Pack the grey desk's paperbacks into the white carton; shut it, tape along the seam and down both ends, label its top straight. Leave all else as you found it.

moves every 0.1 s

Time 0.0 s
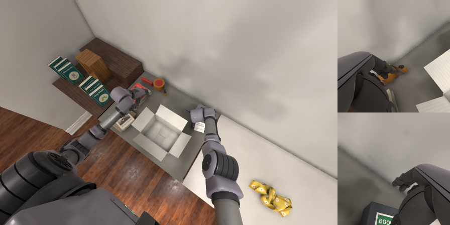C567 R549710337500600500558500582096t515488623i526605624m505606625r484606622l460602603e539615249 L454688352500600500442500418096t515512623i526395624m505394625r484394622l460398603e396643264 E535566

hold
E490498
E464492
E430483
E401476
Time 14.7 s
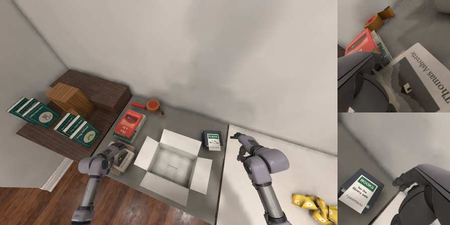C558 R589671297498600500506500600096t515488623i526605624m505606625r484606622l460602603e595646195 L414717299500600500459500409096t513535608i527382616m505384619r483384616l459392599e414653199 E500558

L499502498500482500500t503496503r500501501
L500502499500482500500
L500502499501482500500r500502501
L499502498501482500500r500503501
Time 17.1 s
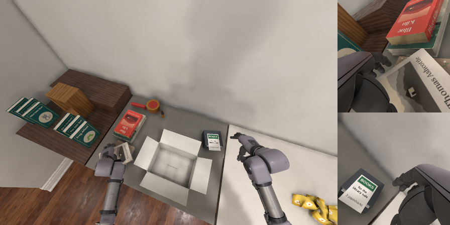C558 R589670297498600500506500600096t515488623i526605624m505606625r484606622l460602603e595646195 L411713298500600500546500411096t515536608i528379614m505380617r483381614l459391599e433657196 E500558

L500472500t500501500i501495497m500493495r499494495l498492493
L500477500t499500500m500493494r499493494l498489490
L500487500t500499501m500495496
Lt500497501i500499499
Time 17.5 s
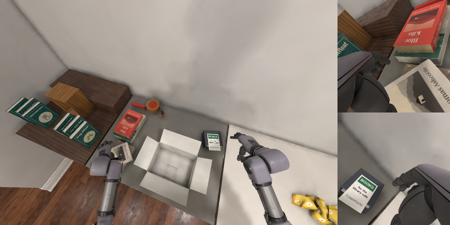C558 R589671297498600500506500600096t515488623i526605624m505606625r484606622l460602603e595646195 L411702298500600500546500411096t515536608i528375611m505373611r482374608l456381590e433657195 E500558

L500500500r500499500l500498498
Lt500498501
hold
Lt515491506i500497498m500498500
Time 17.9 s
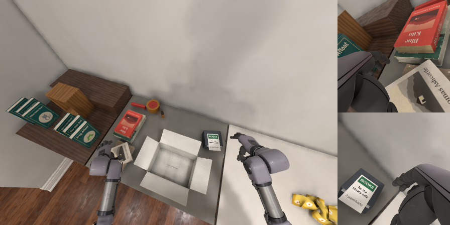C558 R589671297498600500506500600096t515488623i526605624m505606625r484606622l460602603e595646195 L411702298500600500546500411096t515533610i528374610m505373611r482373607l456379588e433657196 E500558

Lt549458507i501491495m500495500r500497499
Lt564421492i502487491m500483497r499491496l500499499
Lt543395469i502487489m500479493r499488495l499498497
Lt499403459m500482492r499489494
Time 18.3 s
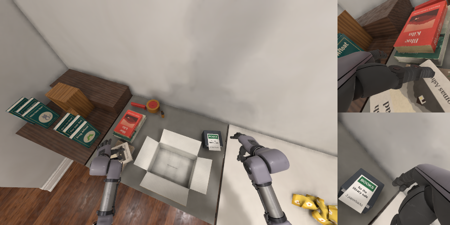C558 R589671297498600500506500600096t515488623i526605624m505606625r484606622l460602603e595646195 L411702298500600500546500411070t586441596i530359599m505352606r481361603l456379587e433657196 E500558

Lt474437470
Lt478474488m500497498r500496496l499497497
Lt488492497r500497497
Lt493496499m500499499l500498498
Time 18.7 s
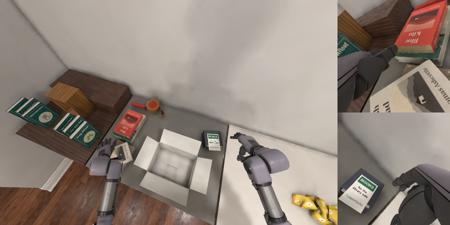C558 R589671297498600500506500600096t515488623i526605624m505606625r484606622l460602603e595646195 L411702298500600500546500411031t559398575i530357597m505346602r480356598l456377584e433657196 E500558

Rt517509502i501507497m500503500r500501500 Lm500501500
Rt548539497i502520490m500516497r499508497l500502499
Rt559569479i503529482m500529491r498521491l499507496 Ll500500499
Rt538588459i504531476m500537482r497526486l497514489 Lt501500500m500499499
